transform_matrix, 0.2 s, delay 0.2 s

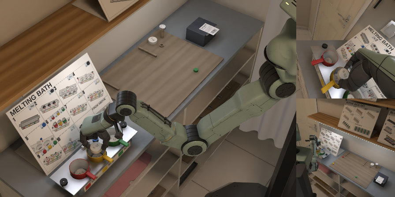R 721 89 112, 0 0 -100, 100 -8 0, 24, tips 20 25 149, 20 83 150, 8 53 80, -13 50 71. Base. Camera 479 1081 1422, 3 -69 -72, -100 -4 0
matrix: 0.078 0.997 0.000 0.721 0.997 -0.078 0.001 0.089 0.001 0.000 -1.000 0.112; gripper: 0.024; thumb: 0.020 0.025 0.149; index: 0.020 0.083 0.150; middle: 0.008 0.053 0.080; ring: -0.013 0.050 0.071
base: 0.000 0.000 0.000

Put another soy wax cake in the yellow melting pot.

matrix: 0.078 0.997 0.000 0.723 0.997 -0.078 0.001 0.089 0.001 0.000 -1.000 0.104; gripper: 0.009; thumb: 0.020 0.033 0.148; index: 0.021 0.075 0.149
